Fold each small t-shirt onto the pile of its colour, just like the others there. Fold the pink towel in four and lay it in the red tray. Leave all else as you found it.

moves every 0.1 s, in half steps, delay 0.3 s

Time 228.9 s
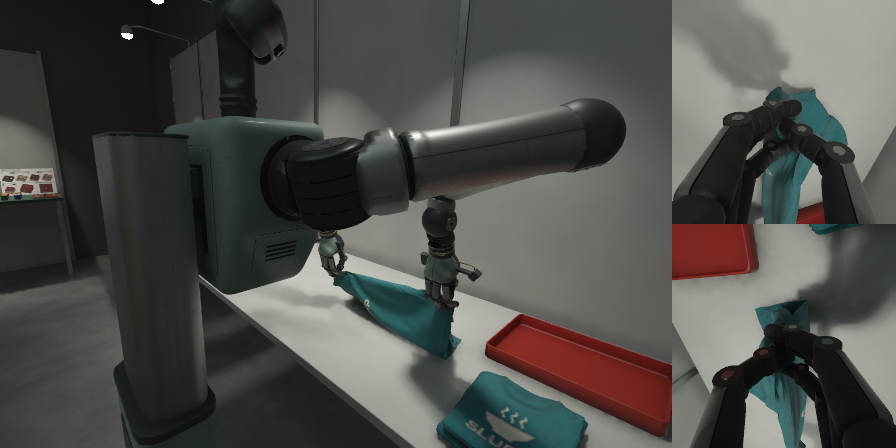C513 R567597438522595521429530437001t500493645i523491641m500512648r477499645e582495365 L499607514523595520571470563000t500504643i523507641m500488650r477507642e427503534

R462540467501500498500 L463530465
R463540465501500498500 L463530465501500498500
R463540465503500499500 L462530467502500497500
R462538467503500499500 L460530466
R460538466502500497500 L460528463501500498500
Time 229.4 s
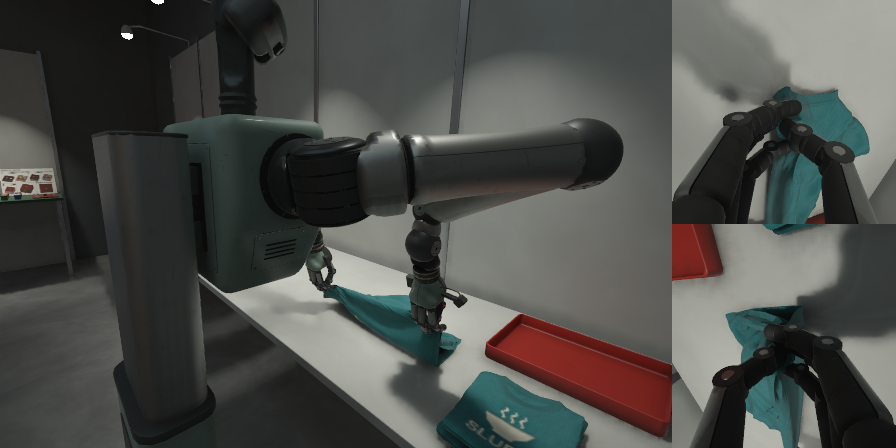C513 R558608430524595521429532437001t500493645i523491641m500512648r477499645e583502365 L490614506523595521571468563000t500504643i523507641m500488650r477507642e425509535

R460536466 L463526465
R461536464e499554497 L460524466501500498500e482540498
R461534464 L458522465
R458534462 L458520462
R458532465e496548502 L460518463
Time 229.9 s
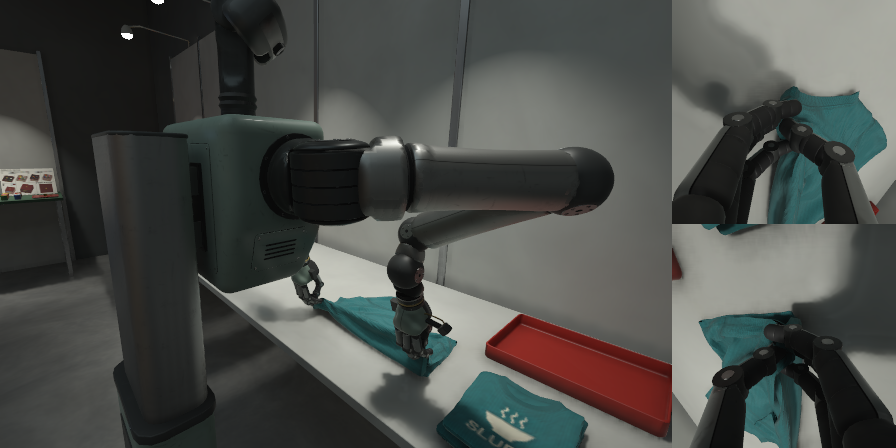C513 R547619420525594523429534438001t500493645i523491641m500512648r477499645e583513367 L478623496525594523570466562000t500504643i523507641m500488650r477507642e422518534

R467526470e495550490 L467516470
R476516478e496536488 L476510478e490522496
R487508487e498516496 L487504487e489516498
Le494506499
hold
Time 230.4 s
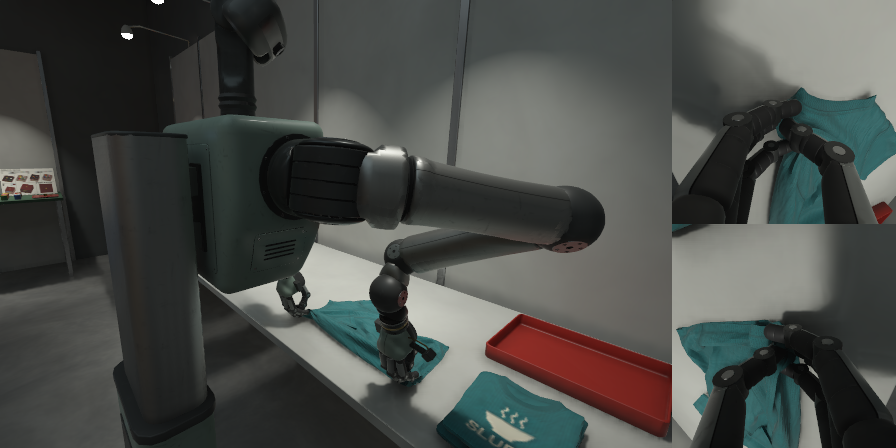C513 R538626412525594523429534438000t500494644i523491641m500512648r477499645e582526366 L470627489525594523570466562000t500504643i523507641m500488650r477507642e420525534

hold
hold
hold
hold
hold
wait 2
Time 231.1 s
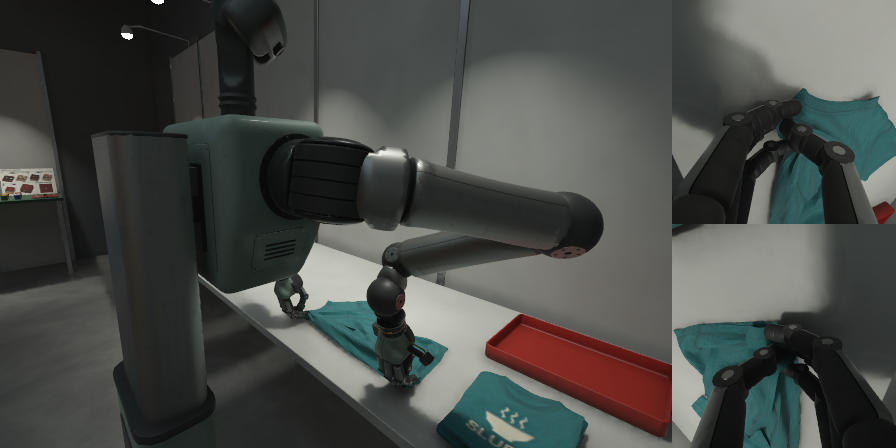C513 R538626412525594523430534438000t500494644i523491641m500512648r477498645e582526366 L470627489525594523570466562000t500504643i523507641m500488650r477507642e419526533

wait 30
R497498498t500519489i500502501m500482493r500493496
R497496498t500507494i500512504m500492496r500503499
R498496496499500502500t500488499i500522505m500507498r500517501
R498496496t500479501i500534505m500512498r500522501
R497496498497500501500t500475502m500516499r500521501
R497496498496498502500t500483501i500517501r500518501
R497496498t500492500m500506500r500510501
R497496498499500502500
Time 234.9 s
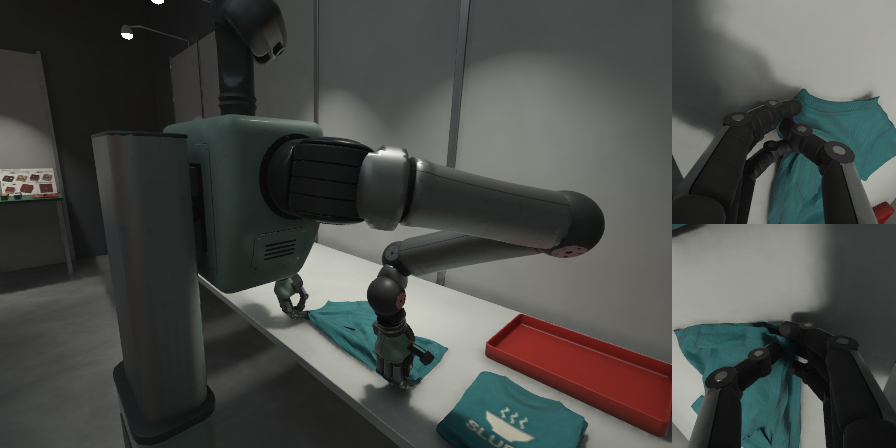C513 R538626412524595522429533437020t500482644i523517646m500519647r477515646e582525367 L470627489525594523570466562000t500504643i523507641m500488650r477507642e419526533

R497496498
R498496499499500502500
R498496499
hold
hold
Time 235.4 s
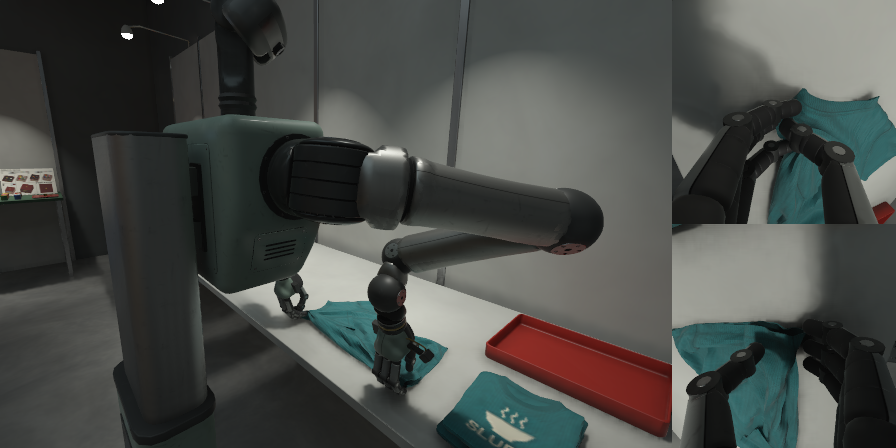C513 R537625411522595520429530436040t500470645i523528647m500528647r477528647e582524366 L470627489525594523570466562000t500504643i523507641m500488650r477507642e419526533

R498484499495500504500
R501466503491502511500
R502456508486502515500
R503454514484502518500
R504462524489502514500
